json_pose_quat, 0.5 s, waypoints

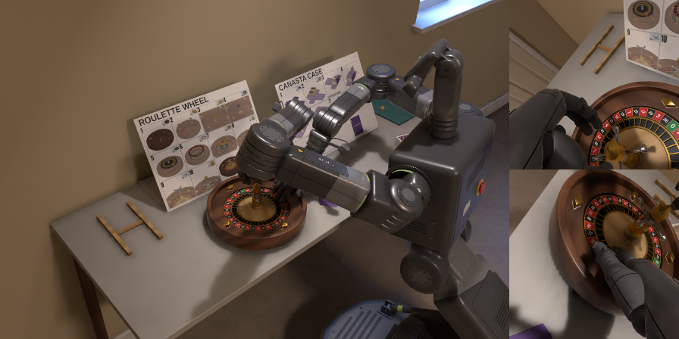R 387 29 833, -7 -17 -98, 38 91 -18, 28, tips 56 104 75, 27 143 97, 5 150 106, -18 144 98, -40 123 85. L 464 186 939, 0 1 -100, -56 -83 -1, 40, tips 15 -19 124, 24 -74 125, 6 -75 125, -10 -40 66, -22 -39 59. Base. Camera -211 1104 1824, 48 -64 -60, -80 -60 1
{"right": {"position": [0.387, 0.029, 0.833], "rotation": [0.017, -0.196, -0.977, 0.088], "gripper": 0.028, "thumb": [0.056, 0.104, 0.075], "index": [0.027, 0.143, 0.097], "middle": [0.005, 0.150, 0.106], "ring": [-0.018, 0.144, 0.098], "little": [-0.040, 0.123, 0.085]}, "left": {"position": [0.464, 0.186, 0.939], "rotation": [0.003, -0.957, 0.292, 0.000], "gripper": 0.040, "thumb": [0.015, -0.019, 0.124], "index": [0.024, -0.074, 0.125], "middle": [0.006, -0.075, 0.125], "ring": [-0.010, -0.040, 0.066], "little": [-0.022, -0.039, 0.059]}, "base": [0.000, 0.000, 0.000]}

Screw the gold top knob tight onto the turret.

{"right": {"position": [0.387, 0.028, 0.833], "index": [0.027, 0.144, 0.097], "middle": [0.005, 0.153, 0.102], "ring": [-0.017, 0.145, 0.097], "little": [-0.040, 0.122, 0.085]}, "left": {"position": [0.465, 0.186, 0.939], "rotation": [0.001, -0.986, -0.169, 0.001], "index": [0.023, -0.074, 0.125], "ring": [-0.010, -0.040, 0.065], "little": [-0.021, -0.039, 0.059]}}
